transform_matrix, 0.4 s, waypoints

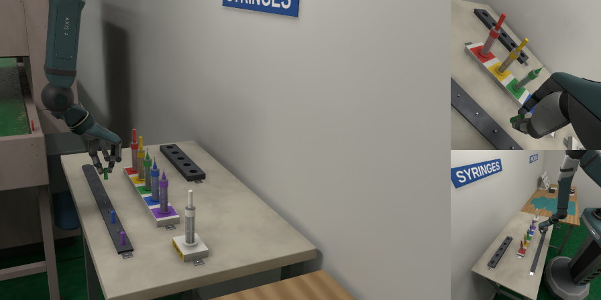R 404 -69 112, -2 -1 -100, 98 -22 -2, 1, tips 15 33 125, 16 55 126, 7 44 70. Base. Camera -145 -1120 597, 64 69 -34, 74 -67 3
matrix: 0.221 0.975 -0.025 0.404 0.975 -0.221 -0.007 -0.069 -0.013 -0.023 -1.000 0.112; gripper: 0.001; thumb: 0.015 0.033 0.125; index: 0.016 0.055 0.126; middle: 0.007 0.044 0.070
base: 0.000 0.000 0.000

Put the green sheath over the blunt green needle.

matrix: 0.179 0.982 -0.061 0.439 0.983 -0.180 -0.020 -0.072 -0.030 -0.056 -0.998 0.170; gripper: 0.000; thumb: 0.015 0.037 0.124; index: 0.017 0.051 0.125
